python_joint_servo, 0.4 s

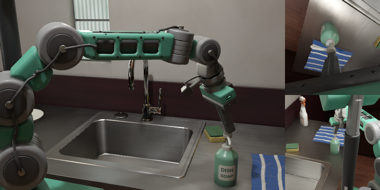R joints -40 -2 37 67 -1 55 0, 507 380 182, 29 26 -92, -65 76 0, 0. Torso joints 522. Camera 583 -576 577, -33 90 -30, 94 34 -2
arm.servo_j([-0.699, -0.030, 0.642, 1.169, -0.013, 0.962, 0.006])
arm.gripper.move(0.000)
torso.move(0.522)

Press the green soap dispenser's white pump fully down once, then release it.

arm.servo_j([-0.698, -0.029, 0.675, 1.200, -0.012, 0.898, 0.004])
